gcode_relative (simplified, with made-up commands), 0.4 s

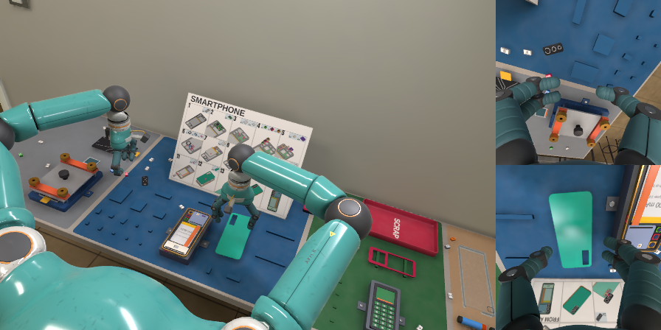R 509 -56 72, 0 1 -100, -6 100 1, 76, tips 0 -49 146, 12 45 147, -12 44 147. L 537 323 109, -4 1 -100, -96 -27 4, 47, tips 0 33 130, 12 -32 131, -12 -32 131. Base. Camera -161 -262 881, 73 20 -65, 34 -94 9

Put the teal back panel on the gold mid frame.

T1 G91 G1 X4.2 Y-2.3 Z-15.6 A0.0 B0.0 C0.0 S72.8
T1 M100 (thumb) 0.0 0.2 -0.3
T1 M100 (index) 0.0 -1.0 0.0
T1 M100 (middle) 0.0 -0.1 0.0
T2 G91 G1 X0.0 Y0.0 Z0.0 A0.0 B0.0 C0.0 S47.6
